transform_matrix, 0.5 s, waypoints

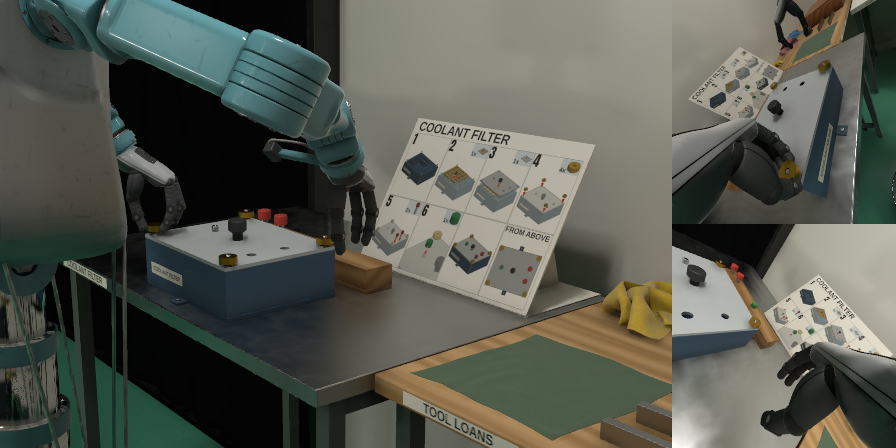R 416 -284 147, 0 0 -100, 91 41 0, 49, tips 16 15 124, 23 79 125, 6 79 125. L 303 125 109, -1 1 -100, -78 62 1, 22, tips 15 -27 124, 24 -63 125, 7 -65 125. Base. Camera -445 -1349 511, 60 76 -24, 79 -62 0
right matrix: -0.411 0.912 -0.001 0.416 0.912 0.411 0.003 -0.284 0.004 0.000 -1.000 0.147; gripper: 0.049; thumb: 0.016 0.015 0.124; index: 0.023 0.079 0.125; middle: 0.006 0.079 0.125
left matrix: -0.622 -0.783 -0.006 0.303 -0.783 0.622 0.006 0.125 -0.001 0.008 -1.000 0.109; gripper: 0.022; thumb: 0.015 -0.027 0.124; index: 0.024 -0.063 0.125; middle: 0.007 -0.065 0.125
base: 0.000 0.000 0.000

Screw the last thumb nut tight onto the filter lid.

right matrix: -0.410 0.912 -0.001 0.415 0.912 0.410 0.003 -0.284 0.003 0.000 -1.000 0.147; gripper: 0.048; thumb: 0.016 0.016 0.124; middle: 0.007 0.079 0.125
left matrix: -0.696 -0.718 -0.001 0.305 -0.718 0.696 0.003 0.125 -0.001 0.003 -1.000 0.109; gripper: 0.007; thumb: 0.015 -0.044 0.119; index: 0.023 -0.056 0.123; middle: 0.006 -0.057 0.122
base: 0.000 0.001 0.000
